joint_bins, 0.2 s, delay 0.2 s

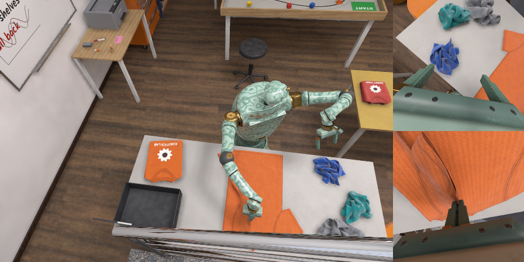R joints 114 32 -119 55 121 -79 74, 699 -354 94, 23 -14 -96, 49 87 -1, 3. L joints 132 61 -89 126 -124 112 -151, 477 250 294, 47 -1 -88, 1 -100 1, 110. Torso joints 233. Base. Camera 994 -656 1766, -53 10 -85, 32 94 -9

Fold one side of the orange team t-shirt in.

117 123 130 121 122 137 126 6 128 128 128 129 128 128 128 255 128 128 128 128
